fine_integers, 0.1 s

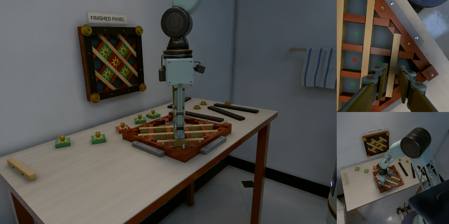R 565 295 66, 0 0 -100, -71 71 0, 25. Base. Camera 92 876 359, 64 -71 -29, -75 -66 -3
56512,29492,6645,-11963,28995,24,2505,0,0,0

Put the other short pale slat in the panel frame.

58099,31903,10058,-11374,29237,21,2804,-5,0,2
